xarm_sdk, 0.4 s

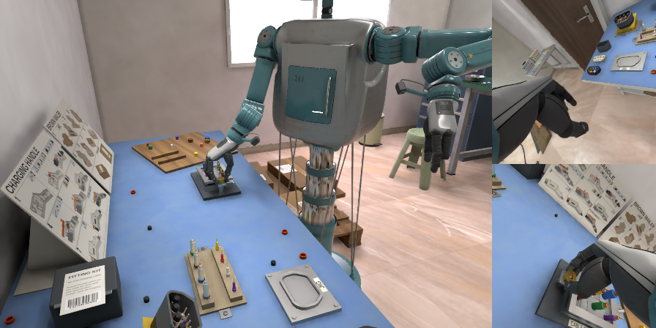R 495 -86 65, 0 1 -100, 82 -58 0, 17, tips 10 30 124, 23 61 125, 7 62 125. L 378 499 247, 0 0 -100, -87 -50 0, 26, tips 15 -18 124, 15 -75 125, 7 -43 74. Base. Camera 1182 685 554, -67 -63 -39, -68 73 -2
right.set_servo_cartesian([494.7, -85.8, 65.3, -180.0, -0.4, 54.8])
right.set_gripper_position(147)
right.move_thumb(10.4, 29.6, 123.7)
right.move_index(23.1, 60.7, 125.4)
right.move_middle(6.6, 61.8, 124.7)
left.set_servo_cartesian([378.5, 499.1, 247.1, -180.0, -0.1, -60.1])
left.set_gripper_position(232)
left.move_thumb(14.7, -18.1, 124.2)
left.move_index(14.9, -75.1, 125.3)
left.move_middle(6.6, -43.3, 74.4)
base.move(0.0, 0.0, 0.0)

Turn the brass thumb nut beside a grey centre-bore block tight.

right.set_servo_cartesian([494.7, -85.9, 65.3, -179.9, -0.4, 48.7])
right.set_gripper_position(17)
right.move_thumb(24.6, 64.2, 108.7)
right.move_index(20.2, 41.7, 117.6)
right.move_middle(5.1, 47.1, 117.5)
left.set_servo_cartesian([378.4, 498.4, 247.5, -180.0, -0.1, -60.1])
left.move_thumb(14.8, -18.0, 124.2)
left.move_middle(6.6, -43.4, 74.1)
